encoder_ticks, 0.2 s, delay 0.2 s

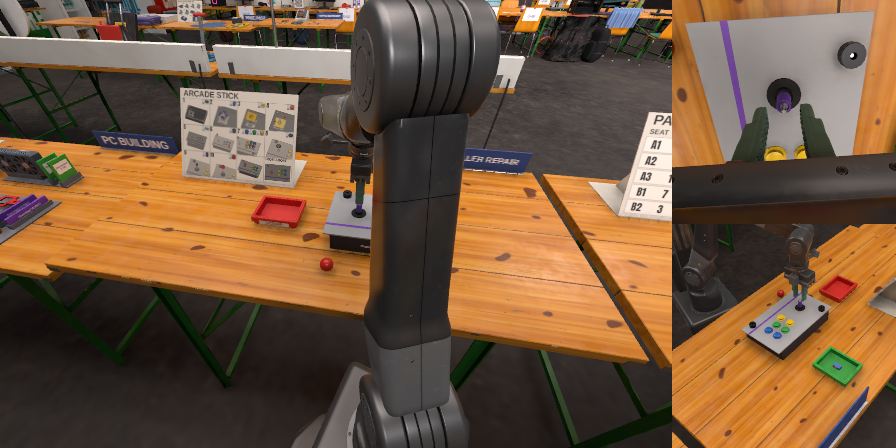R joints -39 28 80 0 72 -69, 482 253 123, 0 0 -100, 95 31 0, 30. Torso joints 380. Base. Camera -94 38 569, 67 33 -67, 45 -90 0
1609,2367,2953,2047,2869,1259,30,380,0,0,2048

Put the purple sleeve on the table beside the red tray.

1609,2385,2982,2047,2822,1260,30,380,0,0,2048
